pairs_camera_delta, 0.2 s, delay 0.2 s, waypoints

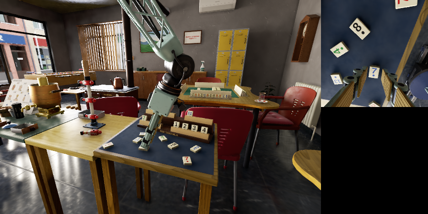R -54 145 643, -35 86 36, -27 28 -92, 42. Base. Camera 370, -1 -96 -29

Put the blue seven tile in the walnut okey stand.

position x=-2 y=+16 z=+6 rotation rx=+0.3 ry=+0.8 rz=+0.1 grip=+1 | base forward=+0 left=+0 turn_left=+0.0
